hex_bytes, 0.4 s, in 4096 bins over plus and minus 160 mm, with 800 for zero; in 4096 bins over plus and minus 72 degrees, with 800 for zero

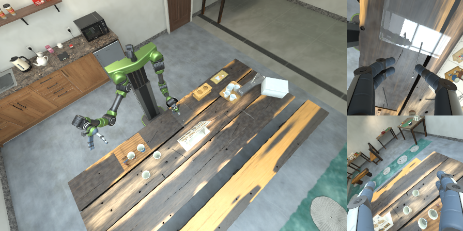R -625 1025 299, 36 51 -78, -91 37 -18, 126, tips 0 -75 146, 12 74 147, -12 74 147. L -68 1657 878, 0 100 0, 80 0 -60, 42, tips 0 30 146, 12 -29 147, -12 -29 147. Base. Camera 1850, -6 89 46, 100 6 0

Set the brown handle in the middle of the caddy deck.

80280E8008008008000008008008008008008008008008007F97FB7FE800800800AB0800800800800800800800800800842574800
